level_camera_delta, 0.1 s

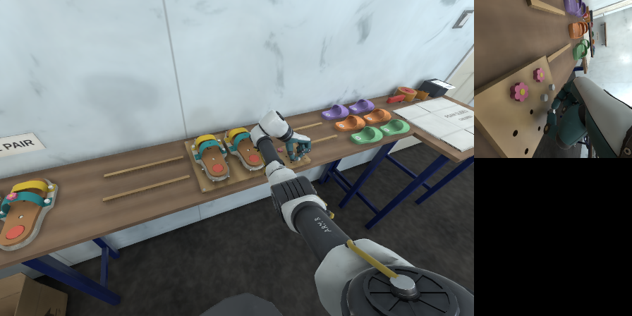R 284 570 572, 34 84 -43, 78 0 62, 2, tips 18 34 106, 19 57 108, 6 45 64, -10 41 58, -22 41 52. Base. Head -30 40. Camera 582, 3 71 71, 100 -5 0

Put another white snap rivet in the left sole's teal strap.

R500484500500500500498t500502498i501497498m500500500r500501499l500500500 E501500
